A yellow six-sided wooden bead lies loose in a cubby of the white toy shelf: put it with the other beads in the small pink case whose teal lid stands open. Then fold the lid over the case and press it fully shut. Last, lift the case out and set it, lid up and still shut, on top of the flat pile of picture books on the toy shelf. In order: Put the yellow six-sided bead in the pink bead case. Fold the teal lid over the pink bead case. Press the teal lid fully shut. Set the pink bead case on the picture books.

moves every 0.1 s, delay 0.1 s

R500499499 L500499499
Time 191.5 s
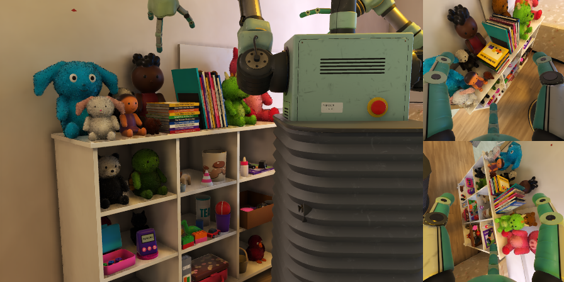C508 R593455599415552511490465593142t500418647i571541647m429541647e684477574 L464455566501557582597479514142t500582647i571459647m429459647e525413549

R500500499 L500500499
R500505499e500507500 L500505499e501508503
R500512498e500514500 L500512499e501515502
R500520498e500522500 L500520498e501523502
R500525499e500527501 L500525499e500527503
R501531499e501532500 L500530499e499529505
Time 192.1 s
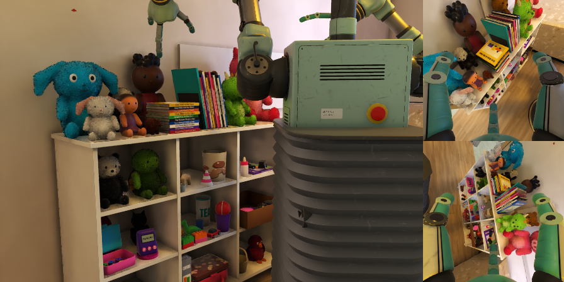C508 R593461599415552510490465593142t500418647i571541647m429541647e684483574 L464461566501557582597479514142t500582647i571459647m429459647e525419549

R501530499e501531500 L500530499e499529505
R501528499e500529500 L501528499e500528503
R500524499e499526501 L501525498e501527502
R500523498e499525501 L501523498e501527502
R500523498e499526501 L500523498e501527503
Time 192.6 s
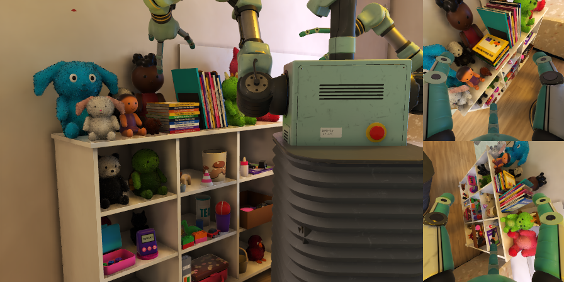C508 R593474599415552510490465593142t500418647i571541647m429541647e685496574 L464474566501557582597479514142t500582647i571459647m429459647e524430550

R500524499e500526500 L500524499e500527503
R500523499e499525500 L500524499e501527502
R500525499e500527500 L500525499e501528502
R500524499e499527500 L500524499e501528502
R500525499e499527500 L500524499e501528503
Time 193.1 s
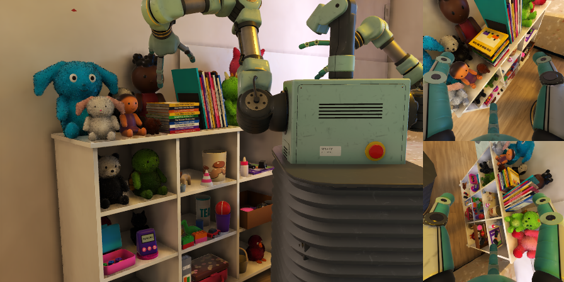C508 R593485599415552510490465593142t500418647i571541647m429541647e685507574 L464485566501557582597479514142t500582647i571459647m429459647e524442550

R500525499e500527500 L500524499e501527503
R500524499e500526500 L500524499e501527503
R500523499e500526500 L500523499e501527502
R500520499e498523501 L501520499e502526501
R500514498e498518501 L501514499e503522500
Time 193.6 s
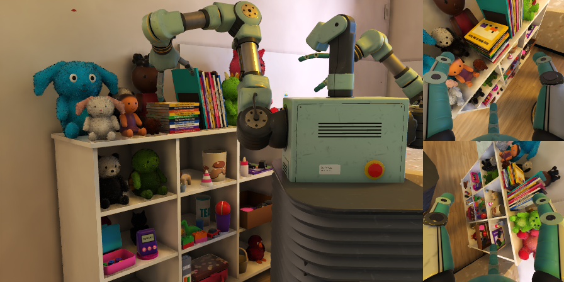C508 R593496599415552510490465593142t500418647i571541647m429541647e685518574 L464496566501557582597479514142t500582647i571459647m429459647e524453550

R500507498 L500507499
hold
hold
hold
hold
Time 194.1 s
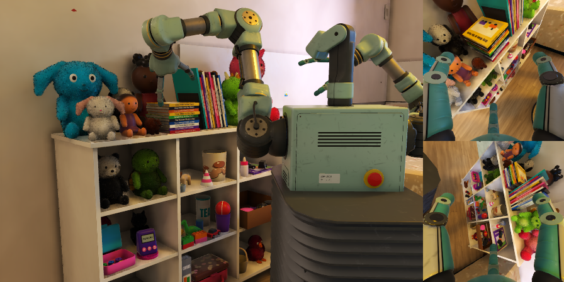C508 R593497598415552510490465593142t500418647i571541647m429541647e684520574 L464497566501557582597479514142t500582647i571459647m429459647e525456549

hold
L501496500498496504500t500497500i497502500m503502500
L501492501495492509500t500488500i490506500m510506500
L502489503492488515500t500488500i490506500m510506500
L502488504490486517500t500490500i491505500m509505500
L501487504489485521500t500494500i490505500m510505500
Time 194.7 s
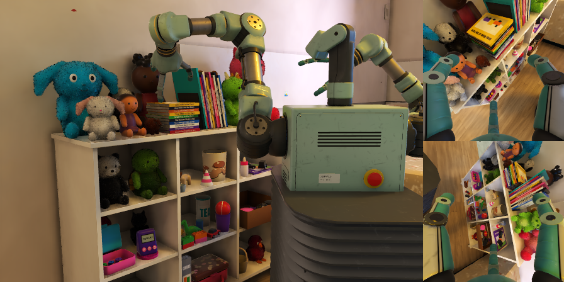C508 R593498599415552510490465593142t500418647i571541647m429541647e684520574 L464495567486562577597491524124t500570647i561465647m439465647e532462559

R500499499 L501487504487485523500t500495500i490505500m510505500
L502487505485486526500t500495500i491506500m509506500
L504487505483487528500t500494500i491506500m509506500
L505487505481488529500t500493500i490506500m510506500
L506487505480489529500t500492500i490506500m510505500
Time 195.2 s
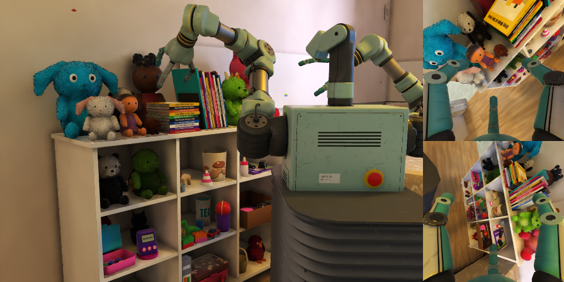C508 R593498599415552510490465593142t500418647i571541647m429541647e684520574 L463490569448564557585533541096t500561647i547473647m453473647e542484578

L507488505478490528500t500491500i490505500m510505500e511564532
L508489505477491528500t500491500i496502500m504502500e508564527
L510491505476491527500t500492500i496502500m504503500
L510492505475491526500t500490500
L511492505474491525500t500493499i488507497m512507497
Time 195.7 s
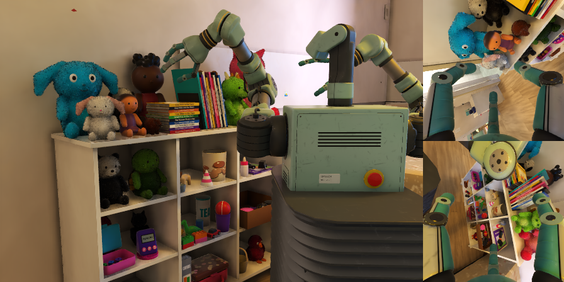C508 R593498599415552510490465593142t500418647i571541647m429541647e684520574 L466485570417549526556576533072t500547647i537479647m463479647e545511590

L511493505474491524500t500498500i499501500m501500500
L512494505473491524500t500498500i502499500m498499500
L513495505473490523500t500499500
L514495504472489522500
L515496505472488521500
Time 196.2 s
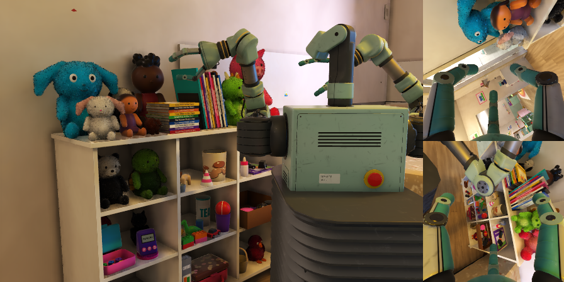C508 R593498599415552510490465593142t500418647i571541647m429541647e684520574 L471482572402522499521598502065t500541647i535480646m465480646e540536593

L515497505472487520500
L516498506472486520500
L516498505472485520500e478553491
L517499506472484519500e476551488
L517500506473483519500e474549485
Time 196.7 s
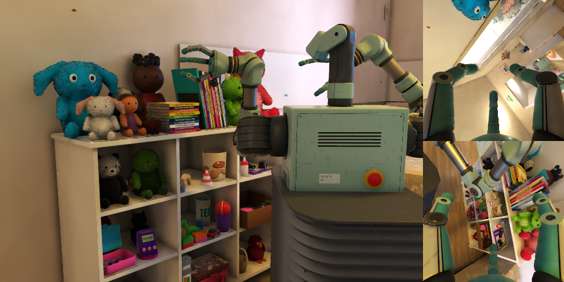C508 R593498599415552510490465593142t500418647i571541647m429541647e684520574 L478480574404486477496592461066t500541647i535480646m465480646e531559591

L517501506473482519500e469545483
L517503506474481519500e466544480
L518503506474481518500e464541479
L518504506475480518500e463537476
L518505506476479518500e462534474
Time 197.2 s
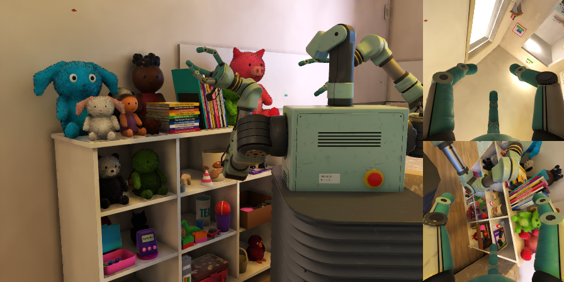C508 R593498599415552510490465593142t500418647i571541647m429541647e684520574 L487480577421449466489567426066t500541647i535480646m465480646e517577582

L518506506477477519500e460532472
R500499499 L518507507478477519500e459528470
L518508507478476519500
L518508506480476519500
L518510506481475520500
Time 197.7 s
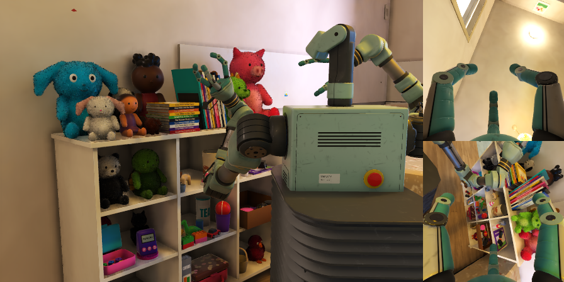C508 R593498599415552510490465593142t500418647i571541647m429541647e684520574 L495482581451419467504536407066t500541647i535480646m465480646e499589569

L518510506482474520500
L518511507483474521500
L517512506484474521500
L517513506485474522500
L517513506486474522500
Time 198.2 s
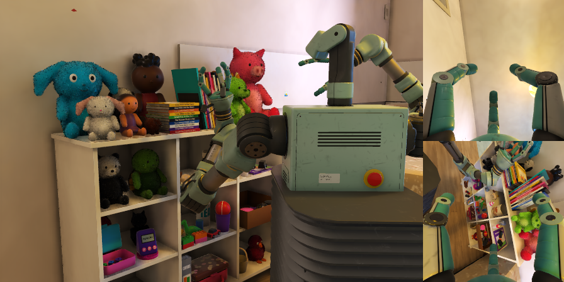C508 R593498599415552510490465593142t500418647i571541647m429541647e684520574 L504487585490403480533516407066t500541647i535480646m465480646e480593553

L516514507487474523500
L515514506489475522500
L510510504493482516500
L506504502497491509500
hold
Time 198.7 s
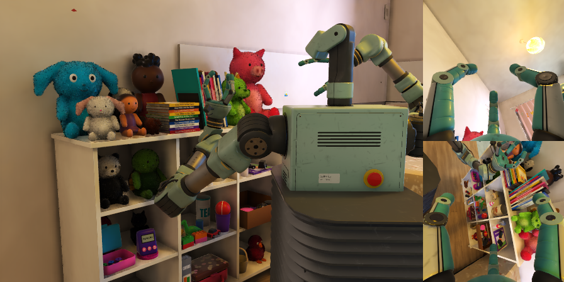C508 R593498599415552510490465593142t500418647i571541647m429541647e684520574 L511493588523403499559515421066t500541647i535480646m465480646e465589540

hold
hold
L500498498
hold
L503502500498495504500
L508508503495487512500
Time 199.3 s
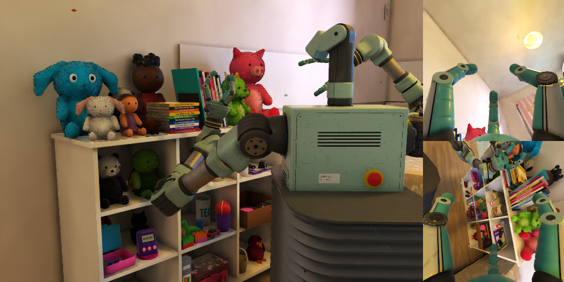C508 R593498599415552510490465593142t500418647i571541647m429541647e684520574 L512493588525403500560516422066t500541647i535480646m465480646e465588539

L512513505493480521500
L514515507493476526500e467475468
L515517508494476528500
L516517508496476528500
L515518509497476529500
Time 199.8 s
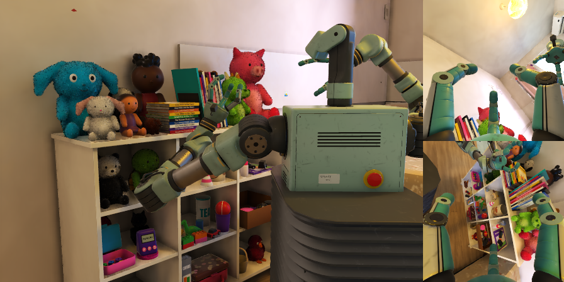C508 R593498599415552510490465593142t500418647i571541647m429541647e684520574 L518501592554418522574533442066t500541647i535480646m465480646e452578526

L514518510498476529500
L512519511499477529500
L511520513500477529500
L512521513501479530500
L513522513502480532500
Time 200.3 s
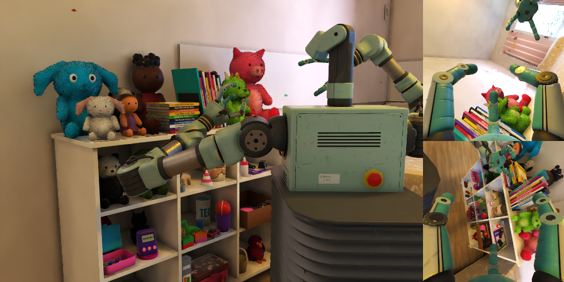C508 R593498599415552510490465593142t500418647i571541647m429541647e684520574 L524511599571447545569565467066t500541647i535480646m465480646e443563517

L515522511503483533500
L515523510503485535500
L512520507502489530500
L506513505501492521500
L502507503501495512500
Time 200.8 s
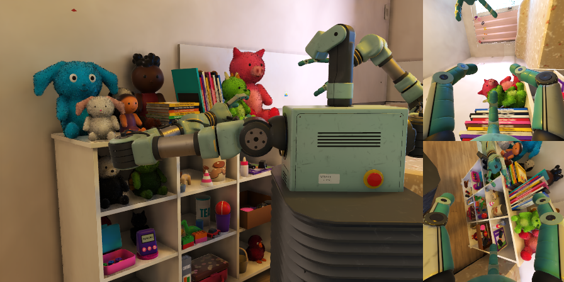C508 R593498599415552510490465593142t500418647i571541647m429541647e684520574 L529521604577480560538591482066t500541647i535480646m465480646e439543515

L500504502501497508500
L499503501501497507500
L499503501501497507500
L499503501501497507500
L499503501501497507500
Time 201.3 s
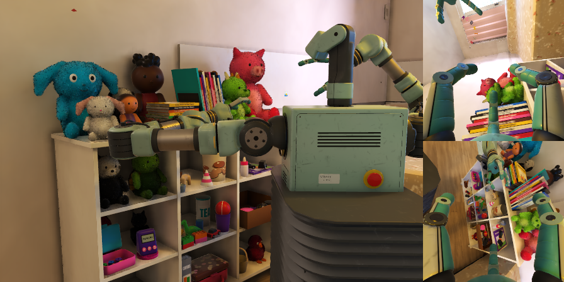C508 R593498599415552510490465593142t500418647i571541647m429541647e684520574 L529523605576487564528595485066t500541647i535480646m465480646e438538515

L499503501500497507500
L499503501501497506500
L500503501501497506500
L500504501501498505500
L500503501501498505500
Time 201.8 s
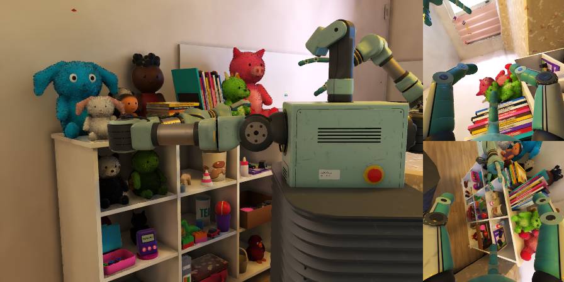C508 R593498599415552510490465593142t500418647i571541647m429541647e685520574 L528526607574494567520597487066t500541647i535480646m465480646e438534515

L499502500501498505500
L498502500501498506500
L498502500501499506500
L498502500501499505500
L499503500501499505500
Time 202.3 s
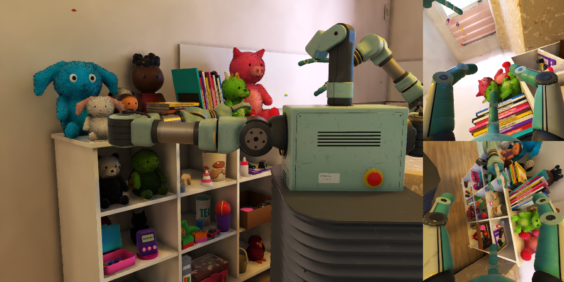C508 R593498599415552510490465593142t500418647i571541647m429541647e684520574 L528528608573499568513599488066t500541647i535480646m465480646e438530515

L499503500501498505500
L499503500501498505500
L499502500501499505500e501498502
L499503500501499505500e501498502
L499503500501499505500
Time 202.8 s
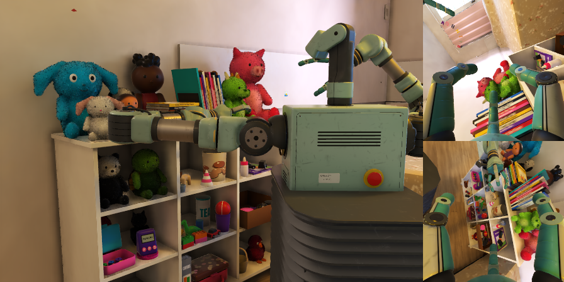C508 R593498599415552510490465593142t500418647i571541647m429541647e684520574 L527530609572503570506599490066t500541647i535480646m465480646e438528515

L499503500502498506500
L501507501502499510500
L504516502504501520500
L505524503505502530500
L502528504505503536500
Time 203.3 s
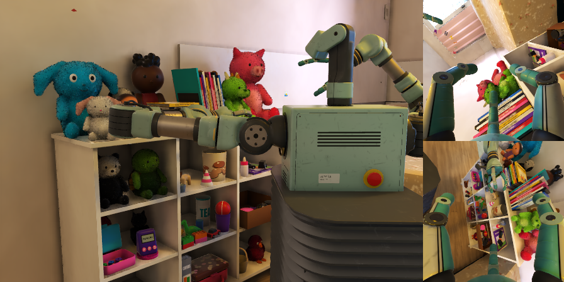C508 R593498599415552510490465593142t500418647i571541647m429541647e684520574 L528535610570515570485599494066t500541647i535480646m465480646e440520517

L498527505505503537500
L493527507504503537500
L490526507504503537500
L489526506503505537500
L490525504503507537500
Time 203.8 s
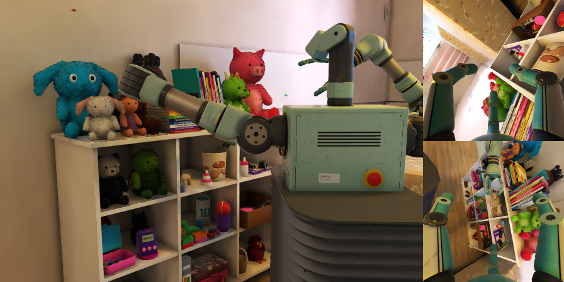C508 R593498599415552510490465593142t500418647i571541647m429541647e684520574 L525549613556546569435576502066t500541647i535480646m465480646e450493524

L491525503502508536500e547443526
L491524503501509536500e551448528
L489524503500509536500
L488522503500508536500
L488520503500508533500e554468530
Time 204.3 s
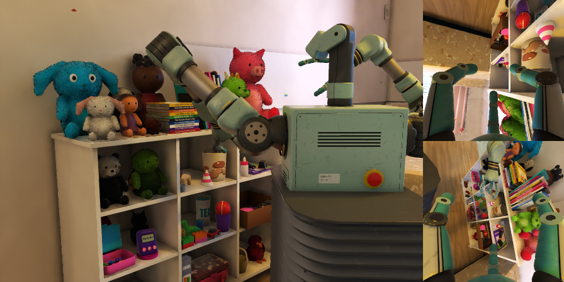C508 R593498599415552510490465593142t500418647i571541647m429541647e684520574 L519561615533570564406531514066t500541647i535480646m465480646e471471535

L489518503499507531500e540483527
L488518503498508531500e523497525
L487519503497509532500e512507526
L486519502496510534500e508512529
L486519502496510535500e508517532
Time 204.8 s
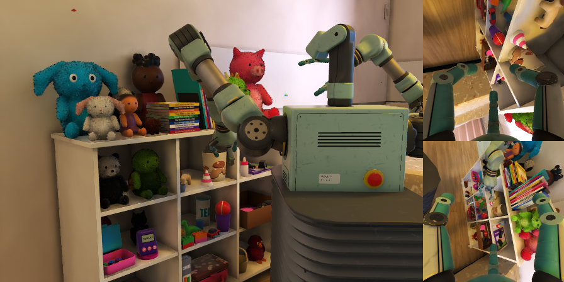C508 R593498599415552510490465593142t500418647i571541647m429541647e684520574 L513570616504581559405485526066t500541647i535480646m465480646e481469546

L486518503496510536500e507521534
L485517503496509536500e507525536
L485514504496509534500e507527535
L485511503497508532500e506527533
L486509503498508529500e505527530
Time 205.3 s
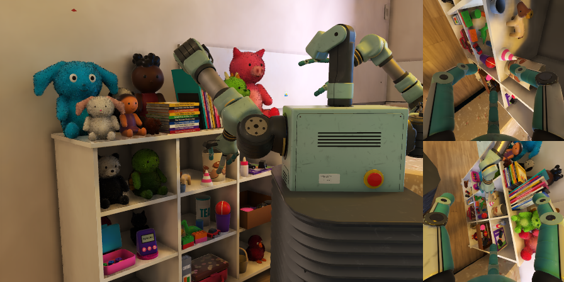C508 R593498599415552510490465593142t500418647i571541647m429541647e684520574 L506577618470578555428443541066t500541647i535480646m465480646e484479559

L488507503499507526500e505526527
L489505502499506522500e504524522
L491503502500505519500e504522519
L494501501500504514500e502516513
L497500500
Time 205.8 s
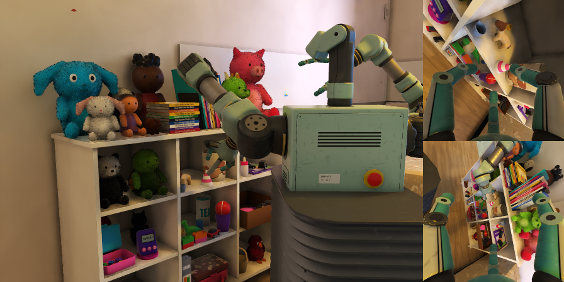C508 R593498599415552510490465593142t500418647i571541647m429541647e684520574 L500580619452566558454425548066t500541647i535480646m465480646e485488568

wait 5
L500498498
hold
hold
hold
L495501496501503498500e484508495
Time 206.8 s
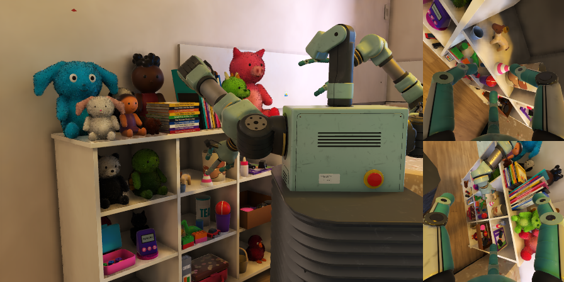C508 R593498599415552510490465593142t500418647i571541647m429541647e684520574 L500579619451565558456424548066t500541647i535480646m465480646e485489569

L491503493502506496500e466517487
L484507488503511494500e446527474
L481509486504514492500e433534460
L477511483505517491500e428541446
L477510482505517490500e427548433
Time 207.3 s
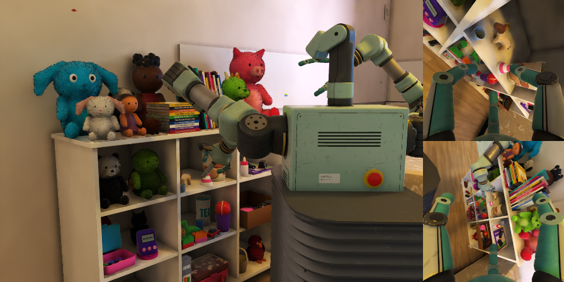C508 R593498599415552510490465593142t500418647i571541647m429541647e684520574 L495582615463566566457425551066t500541647i535480646m465480646e463499556

L476511481505518490500e430560419
L477510482505517490500e439570410
L479509484505515492500e454577412
L485507488504512494500e471584422
L489507490503511495500e487599431
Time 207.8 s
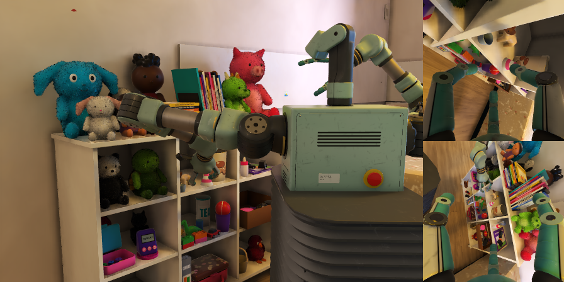C508 R593498599415552510490465593142t500418647i571541647m429541647e684520574 L486587608490564576460427556066t500541647i535480646m465480646e439529520

L492506492502510495500e499591444
L491505491502508495500
L492503493502506497500
hold
hold
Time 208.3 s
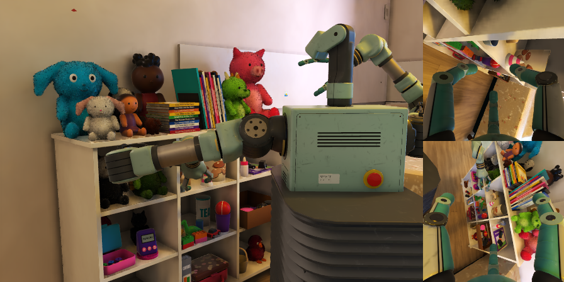C508 R593498599415552510490465593142t500418647i571541647m429541647e684520574 L483590605504562578462428559066t500541647i535480646m465480646e440556501

hold
hold
L502498504500496501500t500503500i503498500m497498500
L503497508500493503500
L504496512499490504500i502499500e493434546
L501495511499490504500e497406554
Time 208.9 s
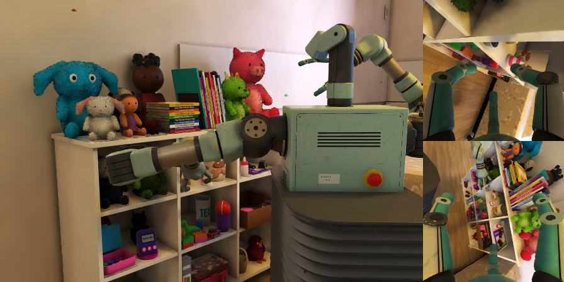C508 R593498599415552510490465593142t500418647i571541647m429541647e684520574 L483590607500562578461428557071t500544647i538478646m462478646e439549508

L497495509499490503500e506401555
L500496509499490503500e517419557
L503496514498488503500
L505496520497485504500
L505496523497484505500
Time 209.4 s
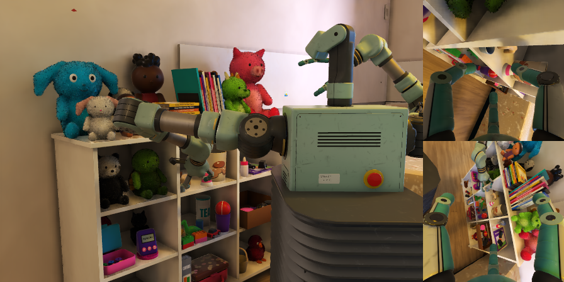C508 R593498599415552510490465593142t500418647i571541647m429541647e684520574 L482589612484563576456427552071t500544647i538478646m462478646e445515533

L503495524496483505500
L502495524495483505500
L501494526494483505500
L500495528493484505500
L499494530492485505500e545481540
